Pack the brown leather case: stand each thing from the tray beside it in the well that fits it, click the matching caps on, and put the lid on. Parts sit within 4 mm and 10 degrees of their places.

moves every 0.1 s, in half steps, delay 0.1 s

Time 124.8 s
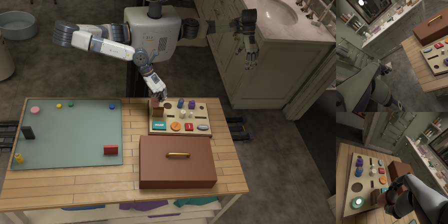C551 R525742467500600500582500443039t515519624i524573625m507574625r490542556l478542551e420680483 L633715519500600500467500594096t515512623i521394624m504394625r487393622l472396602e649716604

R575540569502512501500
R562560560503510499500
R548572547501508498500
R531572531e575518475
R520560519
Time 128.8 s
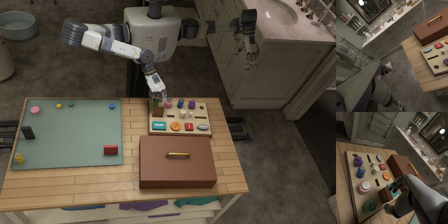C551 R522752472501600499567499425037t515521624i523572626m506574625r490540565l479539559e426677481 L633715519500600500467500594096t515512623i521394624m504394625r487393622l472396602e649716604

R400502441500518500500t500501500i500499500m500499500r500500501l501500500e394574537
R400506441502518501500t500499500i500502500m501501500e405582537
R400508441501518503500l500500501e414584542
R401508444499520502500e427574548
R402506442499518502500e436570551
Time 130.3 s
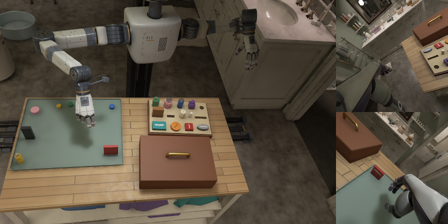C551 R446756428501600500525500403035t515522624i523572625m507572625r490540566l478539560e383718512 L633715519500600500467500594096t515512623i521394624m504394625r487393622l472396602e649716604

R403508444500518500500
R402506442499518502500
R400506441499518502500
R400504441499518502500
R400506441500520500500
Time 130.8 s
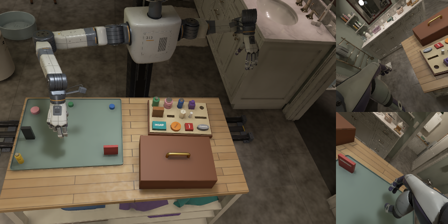C551 R420757413501600500509500400035t515522624i523572625m507572625r490540566l478539560e383718512 L633715519500600500467500594096t515512623i521394624m504394625r487393622l472396602e649716604

R402506442499520502500
R402508442499518502500
R403508443499518502500e523476462
R407516444499518502500e527476455
R413520450497516501500e529482456
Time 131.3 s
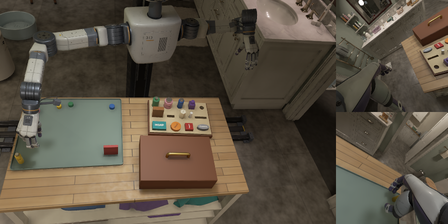C551 R395760399501600501493501400035t515522624i523572625m507572625r490540566l478539560e387714505 L633715519500600500467500594096t515512623i521394624m504394625r487393622l472396602e649716604

R428526460499514502500e530490454
R445524468499510502500e529494461
R466518478499506502500
R479510485497504501500
R490504493
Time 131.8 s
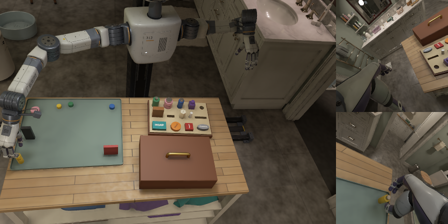C551 R378765389500600501483501402035t515522624i523572625m507572625r490540566l478539560e394712494 L633715519500600500467500594096t515512623i521394624m504394625r487393622l472396602e649716604

hold
hold
hold
R500514500
R499526502503502499500
R499540502
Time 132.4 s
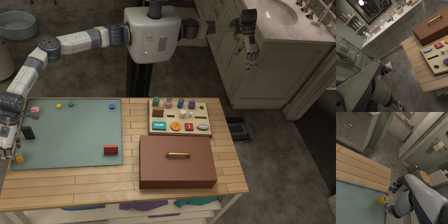C551 R377766388500600500482500402035t515522624i523572625m507572625r490540566l478539560e394712493 L633715519500600500467500594096t515512623i521394624m504394625r487393622l472396602e649716604

R502544501t500505500i500494500m500495500
R502538501t500512500i500488500m500489500
R500524500i500488500m500489500
R500512500t500510500i500495500m500490500
Rt500501500m499500500
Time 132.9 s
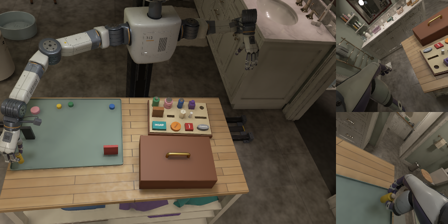C551 R377775389500600501481501402019t515530624i524563626m507564625r490540566l478539560e395715492 L633715519500600500467500594096t515512623i521394624m504394625r487393622l472396602e649716604

Rt501507497i499496498m499498498r500500498l501500498
R497504501500500500500t501513495i499493497m499496497r500500497l501500497
R498504499t502515495i499492497m500494497
R500500500t501514496i499492498m500493498r500500497l501500497
R504486502r500500497
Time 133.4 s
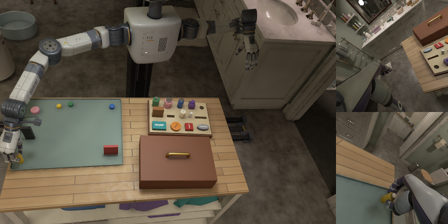C551 R377775389500600500481500402017t515531624i524562625m506563625r490540564l479539557e395715492 L633715519500600500467500594096t515512623i521394624m504394625r487393622l472396602e649716604

R509470504500498500500l501500498
R531456513500494500500r500500497l500500498
R556454526500490500500
R581460539500486500500r500501497l500500498
R598470545500484500500
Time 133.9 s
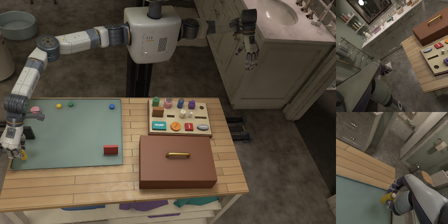C551 R383768391500600500485500401016t515531624i524562625m506562625r490540560l479539554e391713497 L633715519500600500467500594096t515512623i521394624m504394625r487393622l472396602e649716604

R606478547500484500500r500501498l500501498
R607482549501482498500
R609482550501482498500
R607484549503482499500r499501499l500501499
R609482550503482499500
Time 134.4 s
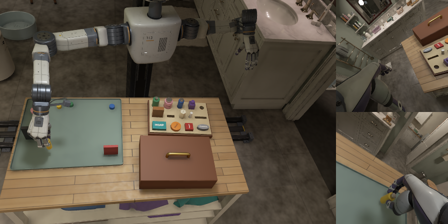C551 R409762403500600500499500400016t515531624i524562625m506562625r490541557l479540552e385716507 L633715519500600500467500594096t515512623i521394624m504394625r487393622l472396602e649716604

R609484550501482498500e500494504
R607484549501482498500r500502499l500501499e503490499
R607484549501482498500e506486492
R609482550500480500500
R610482548500482500500
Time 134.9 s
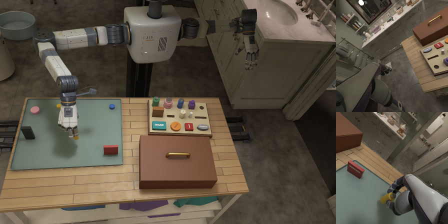C551 R437758416500600500514500401016t515531624i524562625m506562625r490543556l478542551e385715508 L633715519500600500467500594096t515512623i521394624m504394625r487393622l472396602e649716605

R610482548503482499500
R607484549503482499500
R607482549501482498500
R607482549500482500500e530464462
R609482550500482500500e539454457
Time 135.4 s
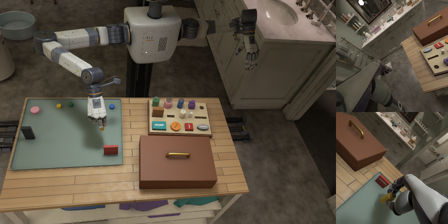C551 R464753428500600500530500405016t515531624i524562625m506562625r490543556l478542550e389710501 L633715519500600500467500594096t515512623i521394624m504394625r487393622l472396602e649716604

R609482550500482500500e545452455
R609482550501482498500e550454454
R605482548501482498500e557456453
R607482549501482498500e564454454
R607482549500482500500e571456453
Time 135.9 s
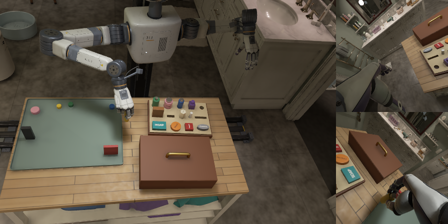C551 R492749441500600500544500410016t515531624i524562625m506562625r490543556l478542550e401698489 L633715519500600500467500594096t515512623i521394624m504394625r487393622l472396602e649716604

R608482548500482500500e576456455
R607482549501482498500e583458459
R609486550501482498500e589460462
R609488550500482500500e594464464
R609494550500482500500e598470469
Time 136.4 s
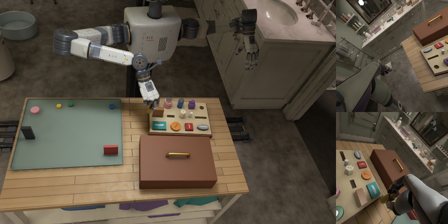C551 R519744453500600500558500418016t515531624i524562625m506562625r490543556l478542550e421687478 L633715519500600500467500594096t515512623i521394624m504394625r487393622l472396602e649716604

R609498550501482498500e600476474
R607502549501482498500e602480480
R607504549500482500500e605486483
R607506549498482499500e606492489
R609508550499482497500e606496493
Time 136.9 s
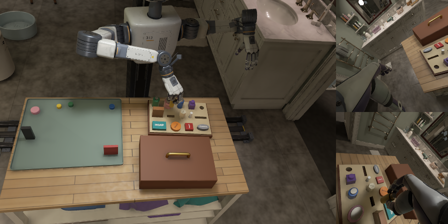C551 R547744466499600500570501429016t515531624i524562625m506562625r490543556l478542550e448681472 L633715519500600500467500594096t515512623i521394624m504394625r487393622l472396602e649716604

R609510550501482498500e606500499
R609512550501482498500e607506505
R607518549500482500500e606514508
R604528548498482499500i498491497e600520510
R591546541499486497500e591530510
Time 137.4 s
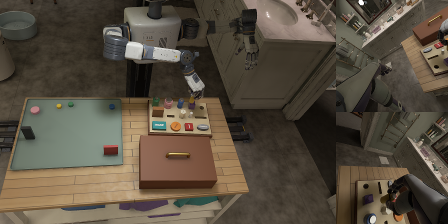C551 R574747478500600500580501441016t515531624i524562625m506562625r490543556l478542550e475681472 L633715519500600500467500594096t515512623i521394624m504394625r487393622l472396602e649716604

R572564534501488498500e577540507
R549568522501492498500
R529562513498494499500
R515546505
R507530504e511532492
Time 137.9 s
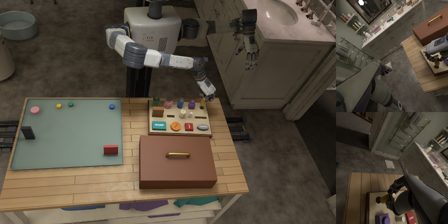C551 R591761486500600500586500449016t515531624i523562625m506562625r490543556l478542550e493690473 L634715519500600500467500594096t515512623i521394624m504394625r487393622l472396602e649716604

R502514501e502522492
Re498510495
hold
hold
hold
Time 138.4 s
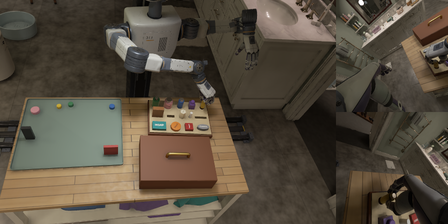C551 R592765486500600500586500449016t515531624i523562625m506562625r490543556l478542550e495694472 L633715519500600500467500594096t515512623i521394624m504394625r487393622l472396602e649716605

R499502502501500498500
R498506504500500496500
R499510502
R500512500
R500518500
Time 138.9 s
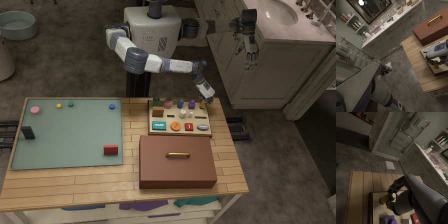C551 R592767487502600500586498449016t515531624i523562625m506562625r490543556l478542550e494695472 L633715519500600500467500594096t515512623i521394624m504394625r487393622l472396602e649716605

R500524500e503524495
R500526500e502534492
R500524500e500534491
R500516500e503524495
R500512500
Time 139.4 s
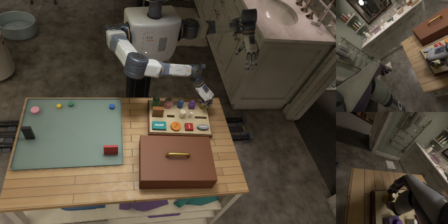C551 R592772487502600500586498449016t515531624i523562625m506562625r490543556l478542550e495701470 L633715519500600500467500594096t515512623i521394624m504394625r487393622l472396602e649716604

hold
hold
hold
R498498499t500507499i499496499m500497499
R500496500t499500500i500499500m500499500
R500496500t500498500i500502500m500502500
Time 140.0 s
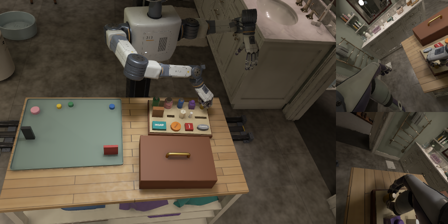C551 R592773487502600500586498449017t515530624i523562625m506562625r490543556l478542550e495703470 L633715519500600500467500594096t515512623i521394624m504394625r487393622l472396602e649716605

R500496500t500496500i500504500m500504500
R500484500t501495500i500508500m500507500r500499502l500499501
R500466500r500497504l501498505
R498440499t500498500i500504500r500499505l500499504
R493422496500502500500t500503500i500498500m500499500r500498509l501498508e483452507
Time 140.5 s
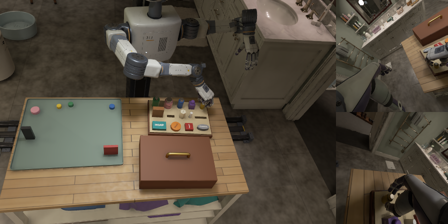C551 R592770487502600500586498449029t515525624i524569626m506569625r490542558l478541552e494701470 L633715519500600500467500594096t515512623i521394624m504394625r487393622l472396602e649716605

R477424484500506500500t500508499i500495499m500496499r500499506l501499505
R454440470502510501500t500502500i500497500m500497500r500499505l501499504
R430462452502514501500t500505499i500497499m500497499r500500501
R412474438499518502500t500498500i500501500m500500501
R403484434499522502500e407484485
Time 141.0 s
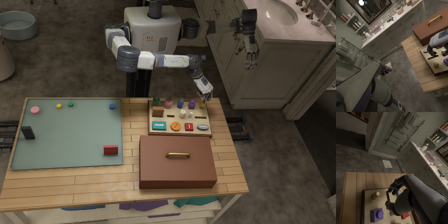C551 R584754481502600500583498444022t515529624i524566625m506566625r490540566l479539559e483692469 L634715519500600500467500594096t515512623i521394624m504394625r487393622l472396602e649716604

R402488433501522503500e404486490
R405490435502522501500e404490495
R403492434500522500500e405498497
R402492433500522500500e405502502
R402492433501522503500e410506506
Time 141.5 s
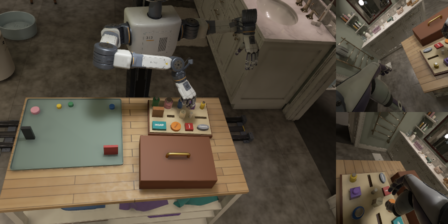C551 R559750464502600500570498429024t515527624i524567625m506567626r490540566l479539559e459690466 L634715519500600500467500594096t515512623i521394624m504394625r487393622l472396602e649716605

R403496434501522503500e411506511
R403498434499520502500e414508515
R402500433499520502500e415512518
R402500433500522500500e420516520
R403500431500522500500e424520522
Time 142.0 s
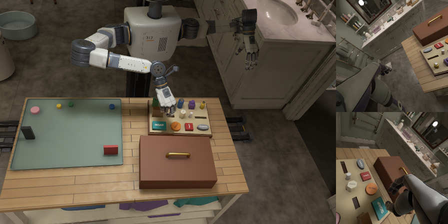C551 R534749448501600500556499417024t515527624i524567625m506567626r490540566l479539559e436692469 L633715519500600500467500594096t515512623i521394624m504394625r487393622l472396602e649716604

R403500431500522500500e429518525
R402502433501522503500e436518526
R403502434501522503500e442516527
R403506434499522502500e446518527
R403508434500522500500e452520525
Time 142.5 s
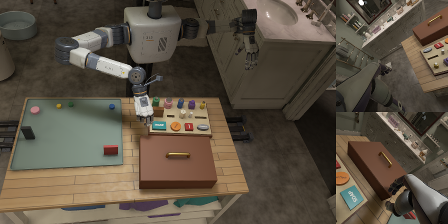C551 R509750430501600500539500408024t515527624i524567625m506567626r490540566l479539559e418696476 L633715519500600500467500594096t515512623i521394624m504394625r487393622l472396602e649716605

R403518434500522500500e457524523
R409530436500520500500e466524519
R417546443499518502500
R425552449499516502500
R440552459500514500500
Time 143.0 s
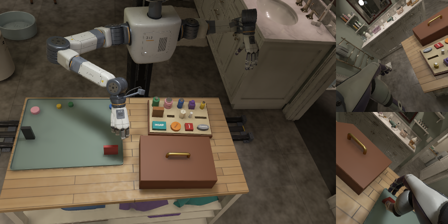C551 R485756414501600500522500402024t515527624i524567625m506567626r490540566l479539559e408702481 L633715519500600500467500594096t515512623i521394624m504394625r487393622l472396602e649716604

R452542467500512500500
R469528478
R482518487499504502500
R492510494
hold
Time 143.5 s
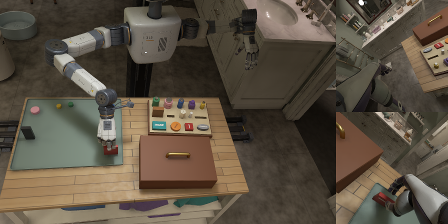C551 R474765407500600500514500401024t515527624i524567625m506567626r490540566l479539559e406707482 L633715519500600500467500594096t515512623i521394624m504394625r487393622l472396602e649716604

hold
hold
R501506503498502499500
R501516503
R501528503
R500534500t500503500i500496500m500494499e501504498
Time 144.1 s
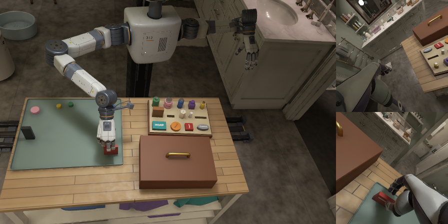C551 R474767407500600499512499401024t515527624i524567625m506567626r490540566l479539559e405708482 L633715519500600500467500594096t515512623i521394624m504394625r487393622l472396602e649716604

R500528500
R500518500t500503500
Rt500503500i500496500m500495500
Ri500496500
Rt500503500i500496500m500496500
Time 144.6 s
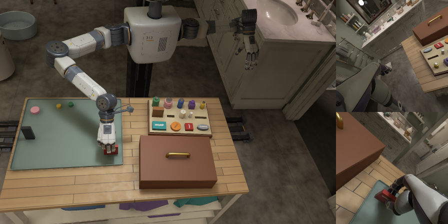C551 R474773407500600499512499401016t515531624i524563625m506560625r490540566l479539559e406709482 L633715519500600500467500594096t515512623i521394624m504394625r487393622l472396602e649716604

Rt500503500i500496500m500495500
Rt500499500i500496500m501500500
R500498500i500496500
R500486500i500495500m500501499
R502470501t500502500i500500499m499499500
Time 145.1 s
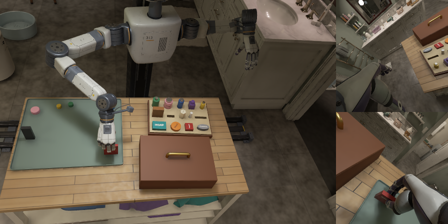C551 R474773407500600499512499401011t515531624i524557625m507558625r490540566l479539559e406709482 L633715519500600500467500594096t515512623i521394624m504394625r487393622l472396602e649716604

R513442506t500508499i499498499m499496499r500500499l500500499
R527420513500502500500t501514496i499497498m499493497r500500497l500500497
R546412523t501516495i499494498m500492496l501500497e516462495
R560414532i499493497r500500497e529458488
R569416537502500501500i498492497m500492497r500500497l501501497e537454485
